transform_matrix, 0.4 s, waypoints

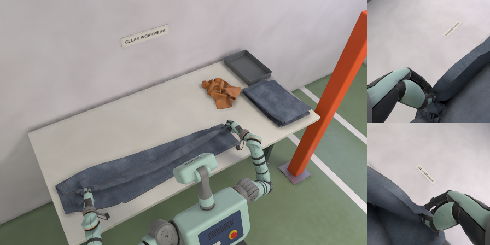R 537 -414 106, 74 8 -67, 67 7 74, 0, tips 14 37 102, 22 46 105, 3 47 104. L 567 428 49, 75 -15 -64, -63 13 -77, 0, tips 13 -37 102, 15 -51 106, 3 -49 104. Base. Camera -381 490 1554, 55 -36 -75, -52 -85 3
right matrix: -0.111 0.666 0.738 0.537 0.994 0.072 0.085 -0.414 0.003 0.742 -0.670 0.106; gripper: 0.000; thumb: 0.014 0.037 0.102; index: 0.022 0.046 0.105; middle: 0.003 0.047 0.104
left matrix: -0.202 -0.627 0.753 0.567 -0.979 0.132 -0.153 0.428 -0.003 -0.768 -0.640 0.049; gripper: 0.000; thumb: 0.013 -0.037 0.102; index: 0.015 -0.051 0.106; middle: 0.003 -0.049 0.104
base: 0.000 0.000 0.000

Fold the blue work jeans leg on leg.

right matrix: -0.087 0.683 0.725 0.566 0.996 0.060 0.063 -0.414 -0.001 0.728 -0.685 0.136; thumb: 0.016 0.058 0.091; index: 0.017 0.032 0.097; middle: 0.004 0.041 0.101
left matrix: -0.202 -0.626 0.753 0.567 -0.979 0.131 -0.154 0.428 -0.003 -0.768 -0.640 0.050; thumb: 0.016 -0.058 0.091; index: 0.017 -0.032 0.097; middle: 0.004 -0.043 0.101
